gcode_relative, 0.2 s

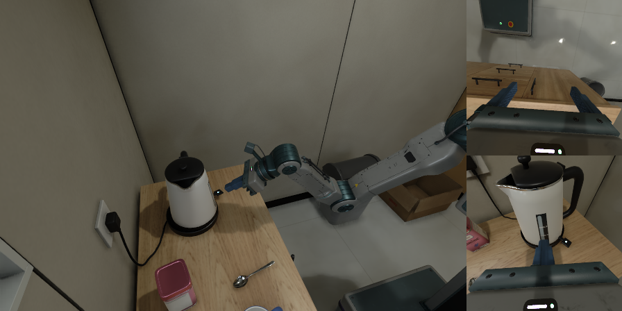R 729 -401 139, 75 -30 -60, -37 -93 0, 0. L 450 378 153, 0 0 -100, 0 100 0, 110. Camera 835 126 701, -18 -76 -63, -96 27 -4

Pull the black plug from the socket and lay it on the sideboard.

T1 G91 G1 X17.1 Y38.3 Z21.0 A-0.8 B-2.2 C1.5 S40.0
T2 G91 G1 X0.4 Y0.1 Z-0.2
